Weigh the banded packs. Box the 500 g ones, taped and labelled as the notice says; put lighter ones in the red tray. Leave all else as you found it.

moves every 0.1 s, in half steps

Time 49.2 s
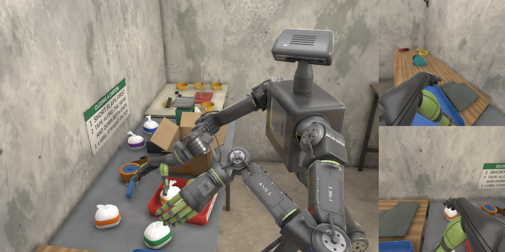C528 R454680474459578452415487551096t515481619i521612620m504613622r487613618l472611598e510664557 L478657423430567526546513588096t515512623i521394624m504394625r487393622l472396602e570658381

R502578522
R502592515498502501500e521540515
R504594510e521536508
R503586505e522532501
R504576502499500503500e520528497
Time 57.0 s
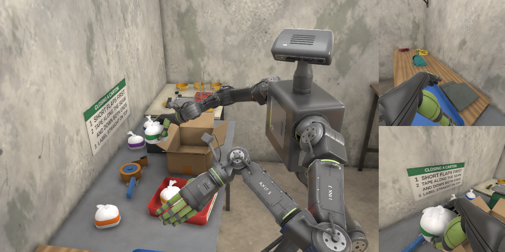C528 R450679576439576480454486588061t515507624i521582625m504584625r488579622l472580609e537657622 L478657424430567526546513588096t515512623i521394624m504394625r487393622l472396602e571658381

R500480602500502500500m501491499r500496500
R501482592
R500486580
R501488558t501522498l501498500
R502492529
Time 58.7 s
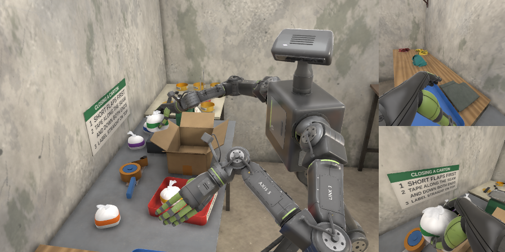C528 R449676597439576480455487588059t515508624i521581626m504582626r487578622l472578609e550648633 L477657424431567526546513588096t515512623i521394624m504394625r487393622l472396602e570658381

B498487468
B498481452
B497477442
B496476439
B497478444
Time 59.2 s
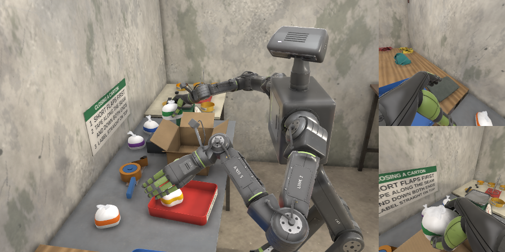C528 R468676632436577491471487595059t515508624i521580626m504582626r487578622l472578609e574648649 L465657457436567538561513579096t515512623i521394624m504394625r487393622l472396602e549658398

B498482455
B498489471
hold
hold
hold
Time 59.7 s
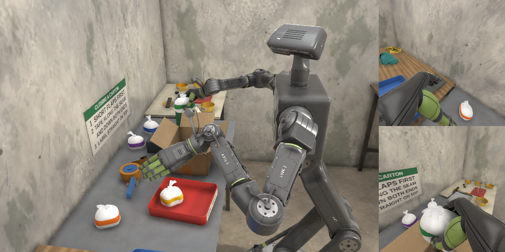C528 R481676647436576497480487597059t515508624i520580626m503582626r487578622l472578609e587648655 L462657474440567544567513573096t515512623i521394624m504394625r487393622l472396602e540658407

hold
hold
hold
hold
hold
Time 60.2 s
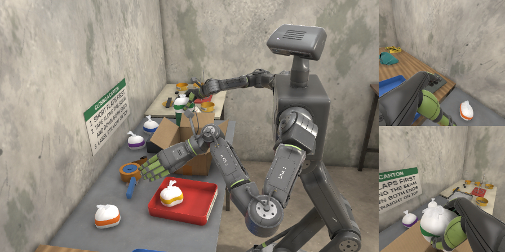C528 R481676648436576497480487597059t515508624i520580626m503582626r487578622l472578609e587648655 L462657474440567544567513573096t515512623i521394624m504394625r487393622l472396602e540658408

Rm501492499
hold
hold
hold
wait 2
E499500
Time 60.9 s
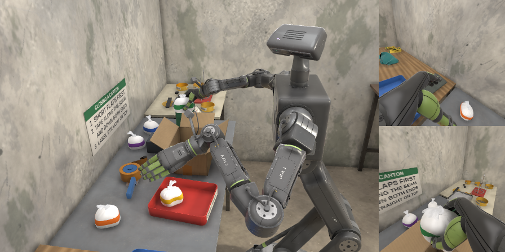C528 R480676647436576497480487597058t515508624i520580626m504582626r487578622l472578609e587648655 L462657473440567544567513573096t515512623i521394624m504394625r487393622l472396602e540658408

E488498
E467495
E438492
E407488
E380484
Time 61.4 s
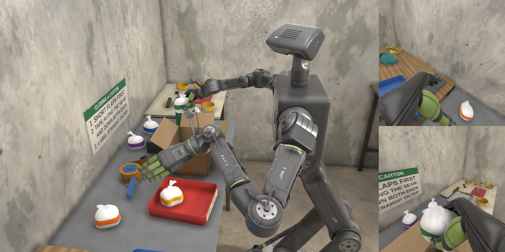C528 R480676647436576497480487597058t515508624i520580626m504582626r487577622l472578609e587648655 L462657473440567544567513573096t515512623i521394624m504394625r487393622l472396602e540658408

E358481
E344479
E337479
E338479
E348480
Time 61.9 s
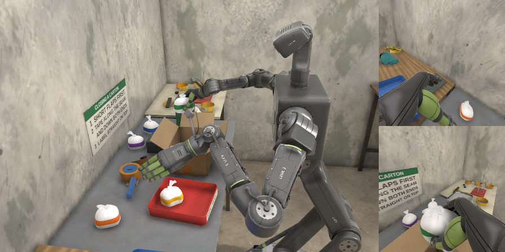C528 R480676647436576497480487597058t515508624i521580626m504582626r487577622l472578609e587648655 L462657473440567544567513573096t515512623i521394624m504394625r487393622l472396602e540658408

E365482
E389485
E418489
E450494
hold
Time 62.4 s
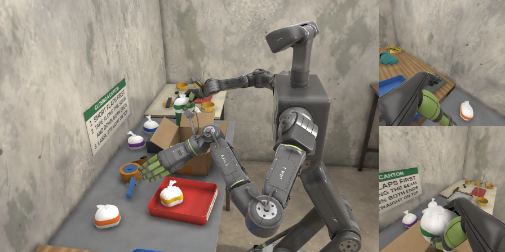C528 R480676647436576497480487597058t515508624i521580626m504582626r487577622l472578609e587648655 L462657473440567544567513573096t515512623i521394624m504394625r487393622l472396602e540658408

hold
hold
hold
hold
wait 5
R505496527
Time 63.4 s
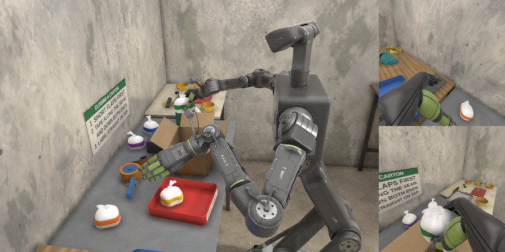C528 R480676648436576497479487597058t515508624i521580626m504582626r487577622l472578609e587648655 L462657473440567544567513573096t515512623i521394624m504394625r487393622l472396602e540658408

R504498557
R504498585500504500500i500488499r500497499
R505498598500508500500
R504500605500510500500i500488498
R504504605502512501500m500492498
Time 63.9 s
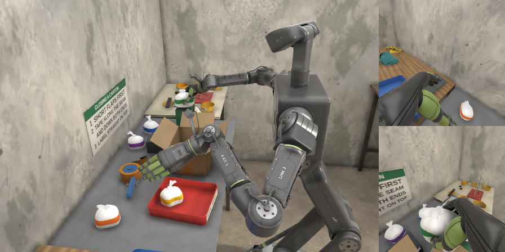C528 R480678673436577500485487598058t515508624i521580626m504581626r487577622l472578609e592645656 L462657474440567544567513573096t515512623i521394624m504394625r487393622l472396602e540658408

R504508602502514501500
R504510602503516500500
R503512599501516498500e475508496
R503516596500516500500e471508495
R503520586502514501500
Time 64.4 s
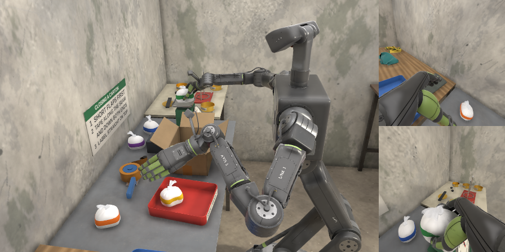C528 R480683701437577509499487599057t516508624i520579625m503581625r487577622l472578609e588647656 L462657474440567544567513573096t515512623i521394624m504394625r487393622l472396602e540658408

R505524575502510501500
R503526561502506501500
R501526547
R502524530501502498500r501497500
R502520514
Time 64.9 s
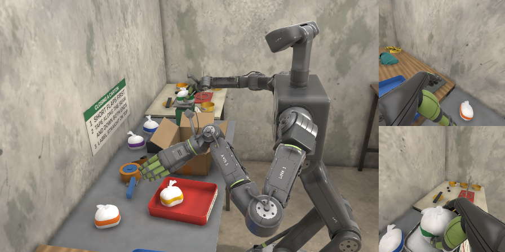C528 R480692715437577512502487599057t516508624i520579625m503581625r487577622l473578609e581651653 L462657474440567544567513573096t515512623i521394624m504394625r487393622l472396602e540658408

R503510502
hold
Rm501493499
hold
hold
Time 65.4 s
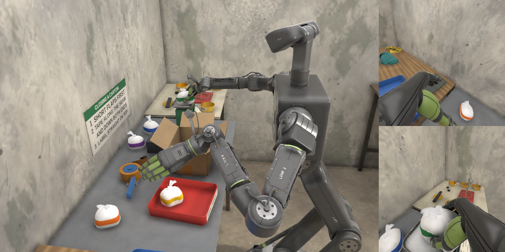C528 R480693715437577512503487599057t516508624i521579625m504581625r488577622l473578609e580652653 L462657474440567544567513573096t515512623i521394624m504394625r487393622l472396602e540658408

Rl500498501
R501498498t500520498i500492499m500495499r500499500l499500501
Rt499504501i500506501m500508501r500512501l499512499
Rt498484499i500523499m500522500r500520500l500519496
Rt499479497i500526496m501526498r500524498l500522493
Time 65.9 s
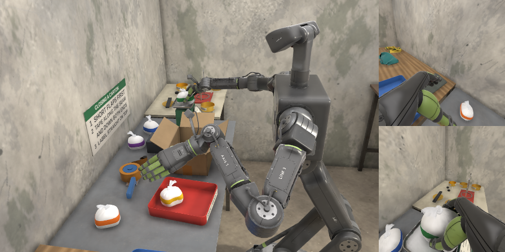C528 R480693715437577512503487599080t515500624i521595626m503595626r488592623l472593607e580652653 L462657473440567544567513573096t515512623i521394624m504394625r487393622l472396602e540658408

Rt499476494i500525494m501522496r500518497l501514494
Rt500482494i500512496m500511497r500516497l500512494
Rt499493498i500503499m500504499
Rt500501501l499505497
hold
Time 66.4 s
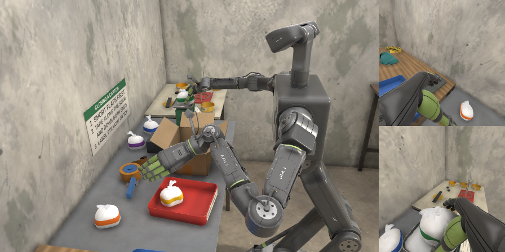C528 R480693715437577512503487599096t515481620i521611621m504612623r487611619l472608600e580652653 L462657474440567544567513573096t515512623i521394624m504394625r487393622l472396602e540658408

Rt500503501
hold
hold
hold
hold
R502500497t500510504i500490504m500488502r500488502l500491506
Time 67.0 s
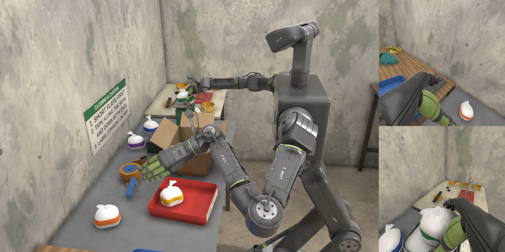C528 R480693715437577512503487599096t515483621i521611621m504612623r487612619l472609599e580652653 L462657474440567544567513573096t515512623i521394624m504394625r487393622l472396602e540658408

R502502497t500512504i500489504m500487502r500487502l500490506
Rt500511503i500490503m500489502l500491506
Rt500509501i500490501m500488501r500487501l500494503
Rt500504500i500487500m500487500r500487500l500496502
Ri500489500m500488500r500488500l500489503
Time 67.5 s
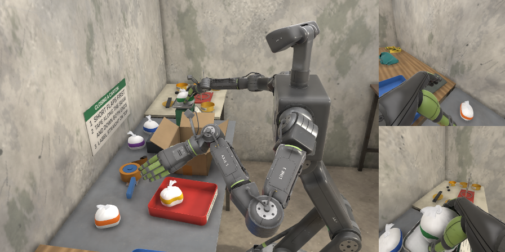C528 R480694715437577512503487599083t516496624i521595626m504594626r488594622l472596606e580652653 L462657473440567544567513573096t515512623i521394624m504394625r487393622l472396602e540658408

Rt499510500i500489500m500488500r500488500l500488502
Rt499512500i500490500m500495500r500495500l500488501
Rt499512500i500495500m500495500r500495500l500498499
Rt500498500i500496500m500495500r500497500l500498500
Ri501500500
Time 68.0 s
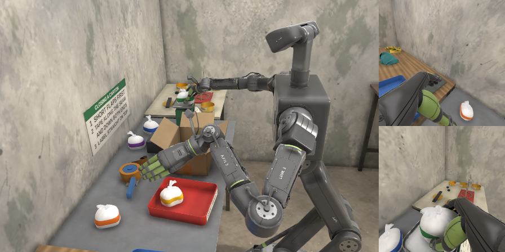C528 R480694715437577512503486599067t515502624i521584626m504584626r488581622l473584609e580652653 L462657474440567544567513573096t515512623i521394624m504394625r487393622l472396602e540658408

Rm500495500l500497500
Rt500507501i500499500m500499500r500498500
Rt500516501i500494500m500497499
Rt500523500i499490500m500495499
Rt500523499i500489499m500493498
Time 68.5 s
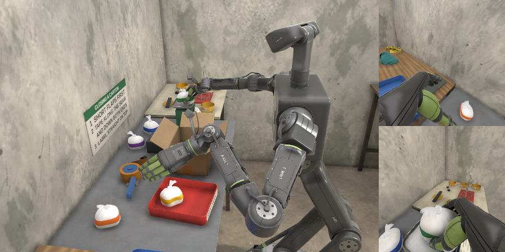C528 R480694715437577512503486599065t516504625i521584626m504584626r488581622l473581609e580652653 L462657474440567544567513573096t515512623i521394624m504394625r487393622l472396602e540658408

Rt500522499i500489499r500497500l500499500
Rt501521498i500489499m500492499r500496500l500497500
Rt501521498i500489499m500492499r500495500
Ri500488499m500491499l500497500
Rt501521498r500495499l500497500
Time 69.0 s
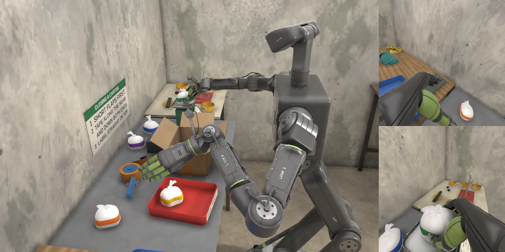C528 R480694715437577512503486599058t516509624i521581625m504582625r488579622l473580609e580652653 L462657473440567544567513573096t515512623i521394624m504394625r487393622l472396602e540658408

R501496498i500488499m500491499l500496500
R503482490i500488499r500495500
R504460475
R508448458500492500500m500491499
R511448437501482498500t501522498i500488499
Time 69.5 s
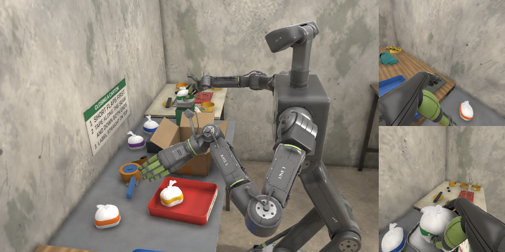C528 R481690712437577512502487599057t516509625i521580625m504581626r487577622l472578609e584650654 L462657474440567544567513573096t515512623i521394624m504394625r487393622l472396602e540658408

R516456428502472497500r500496499
R513466429502466497500l500497500
R512476436501462496500i500488498r500496499
R509484441501462496500
R510488445501464496500
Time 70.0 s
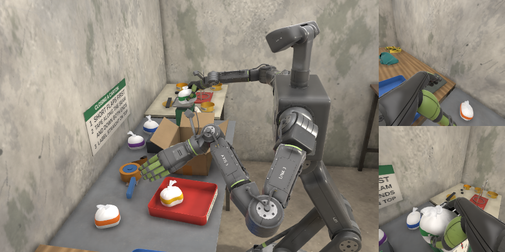C528 R484682693440579494470485594056t516509625i520579625m504580626r487576622l472577609e596642657 L462657474440567544567513573096t515512623i521394624m504394625r487393622l472396602e540658408

R509488446501464496500t501523497
R508488448502462494500
R508490451502462494500m500492498
R508492451501464496500r500496500l501497500
R507494455501464496500i501488498m501491498
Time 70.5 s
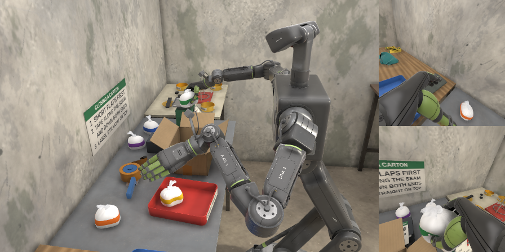C528 R486681679449582476440486579055t516509624i520578625m503579626r487576622l472577609e602638658 L462657474440567544567513573096t515512623i521394624m504394625r487393622l472396602e540658408

R506496457502464494500
R506500457502464494500r500496499
R506502457501464493500
R505502458501462493500
R504502460501462496500
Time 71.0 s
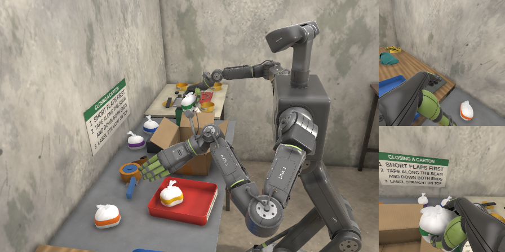C528 R488682667464585462416489553054t516509624i521578625m504579625r487575622l472576609e601638658 L462657474440567544567513573096t515512623i521394624m504394625r487393622l472396602e540658408

R504506460501464496500e483508499
R505506461501464493500
R504504462501464493500
R504504465499464494500
R503504464501462496500
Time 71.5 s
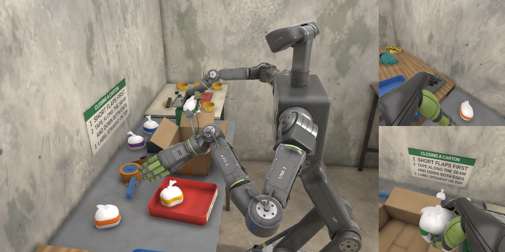C528 R489685657483587453403493522054t516509624i521578625m504579625r487575622l472576609e595642657 L462657474440567544567513573096t515512623i521394624m504394625r487393622l472396602e540658408

R503504464501462496500
R504504465501464493500
R503504467501464493500
R503506467501464493500
R504508465501464493500
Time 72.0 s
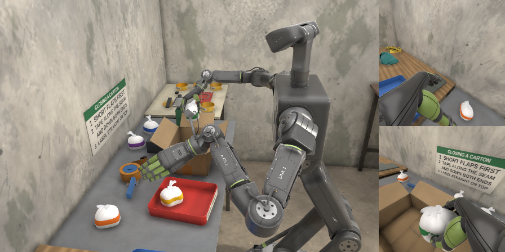C528 R490688648505587451401498487054t516509624i521578625m504579625r487576622l472576609e584647655 L462657474440567544567513573096t515512623i521394624m504394625r487393622l472396602e540658408

R503510464499464494500
R503512464499464494500
R504516462501464493500
R505518461501464493500
R504520460501464493500
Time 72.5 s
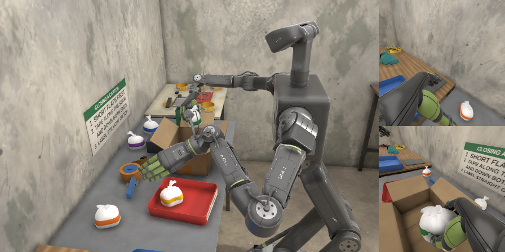C528 R492693639525586456411503455054t516509624i521578625m504579625r487576622l473576609e572651650 L462657474440567544567513573096t515512623i521394624m504394625r487393622l472396602e540658408

R504522460501464493500
R505524458499464494500e450506473
R509536453499466494500e459508475
R512548449501470496500
R515566448501480496500
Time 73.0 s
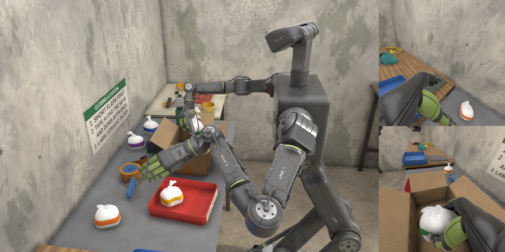C528 R494703628542585468430508429054t516509624i521578625m504579625r487576622l473576609e561654644 L462657473440567544567513573096t515512623i521394624m504394625r487393622l472396602e540658408

R516582454
R515586461
R512578469
R508564471
R507554475
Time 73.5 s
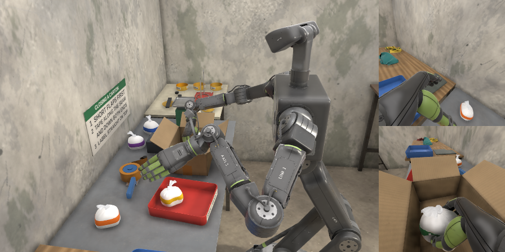C528 R497725618544584469433508427054t516509624i521578625m504579625r487576622l473576609e561665639 L462657473440567544567513573096t515512623i521394624m504394625r487393622l472396602e540658408

R506542479
R504530485
R503516490
hold
R501496498
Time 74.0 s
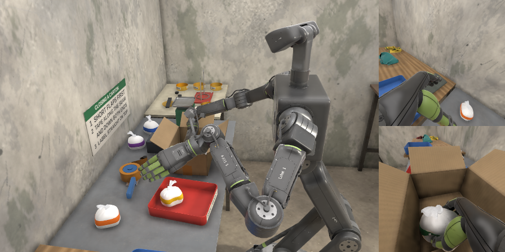C528 R497734614544584469432508427054t517509624i521578625m504579625r487576622l473576609e561669637 L462657473440567544567513573096t515512623i521394624m504394625r487393622l472396602e540658408

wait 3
Rt500518499i500493500m500496500r501500500l500501501
Rt499502502i500506502m500508501r500512501l499510500
Rt498486501i500519502m500520501r500520500l500520497
Rt499483499i500521499m500521499r500523499l500520495
R503494500t500483497i500518497m500517499r500517498l501514495
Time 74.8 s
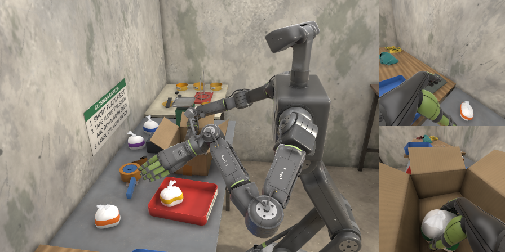C528 R497733614544584469432508427085t514496625i521597627m504597627r487595623l472595607e561668637 L462657473440567544567513573096t515512623i521394624m504394625r487393622l472396602e540658408

Rt501489497i500508498m500507499l500507497
Ri500504499l500504498
Rt501497499
Rt501500500
R503500500t501501500
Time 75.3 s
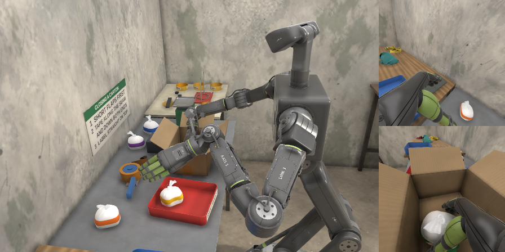C528 R497733614544584469432508427096t515485622i521603625m504604626r487604621l472603603e561668637 L462657473440567544567513573096t515512623i521394624m504394625r487393622l472396602e540658408

Rt501503501
Rt500503501
Rt500503501
Rt500503501
hold
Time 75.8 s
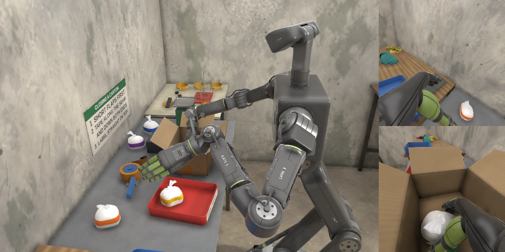C528 R497733614544584469432508427096t515489623i521603625m504604626r487604621l472603603e561669637 L462657473440567544567513573096t515512623i521394624m504394625r487393622l472396602e540658408

R500482500t501493497i500510495m500510496r500510496l500507495
R498450499t501489494i500510495
R496418499t501489494i500508495m500508496e509464527
R493398499t500495497l499506496e506454528
R492396501499508502500t500499500
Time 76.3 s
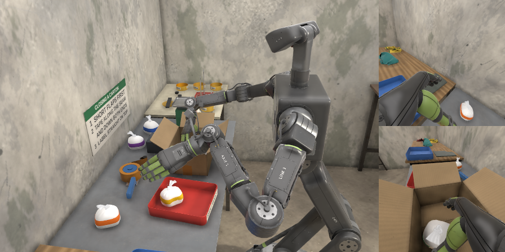C528 R496715614544584469432508427096t516479618i521612620m504613621r487614617l473609599e563662642 L462657473440567544567513573096t515512623i521394624m504394625r487393622l472396602e540658408

R489402501499520504500t498502501l499504497
R490420503499530504500t500501501i500501500
R493440502499536504500t500501500
R494456501498538506500
R496464499498538506500
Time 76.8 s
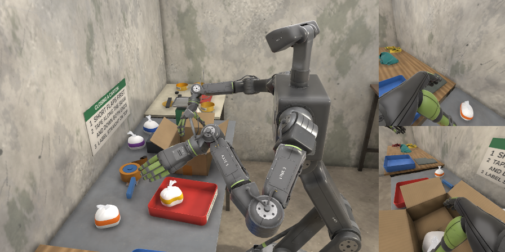C528 R493698614529586457413504451096t516481619i521613620m504614621r487614617l472611597e573655650 L462657473440567544567513573096t515512623i521394624m504394625r487393622l472396602e540658408

R496466499498538506500
R497470500498538506500
R496474499498536506500
R497478498499536504500
R494480498501538506500e533474513
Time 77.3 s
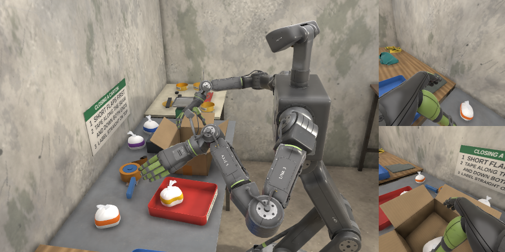C528 R491692614508586450401500484096t516481619i521613620m504614621r487614617l472611597e585650654 L462657473440567544567513573096t515512623i521394624m504394625r487393622l472396602e540658408

R492484497499538507500e527474511
R492484497498538506500
R491484498499538504500
R490484497499538504500
R488484496498536506500
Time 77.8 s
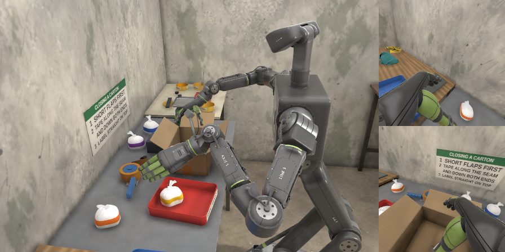C528 R487688613486586450402495519096t516481619i521613620m504614621r487614617l472611597e591645656 L462657473440567544567513573096t515512623i521394624m504394625r487393622l472396602e540658408

R487482494498536506500
R484482495499538504500
R482480494499538504500
R479480494499538507500
R475482493499538507500
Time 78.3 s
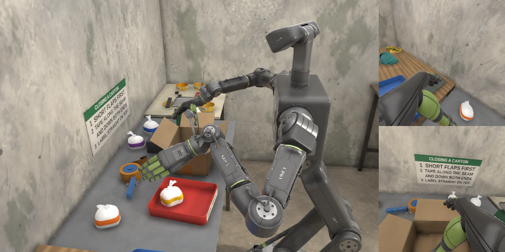C528 R481683612465584458415491552096t516481619i521613620m504614621r487614617l472611597e589647656 L462657473440567544567513573096t515512623i521394624m504394625r487393622l472396602e540658408

R472480493499538504500
R466478491499536504500
R458474492501530506500
R449476493499522504500
R442478493
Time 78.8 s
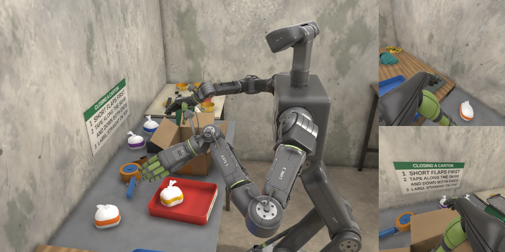C528 R469678611452582468432489573096t516481619i521613620m504614621r487614617l472611597e575655650 L462657473440567544567513573096t515512623i521394624m504394625r487393622l472396602e540658408

R452484496
R478490498
hold
hold
hold
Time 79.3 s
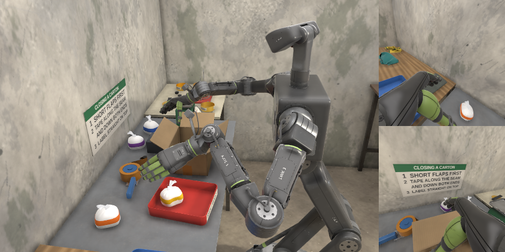C528 R464676611452582468432489573096t516481619i521613620m504614621r487614617l472611597e569656648 L462657473440567544567513573096t515512623i521394624m504394625r487393622l472396602e540658408

hold
R500500500
hold
R502498501
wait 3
B501500503
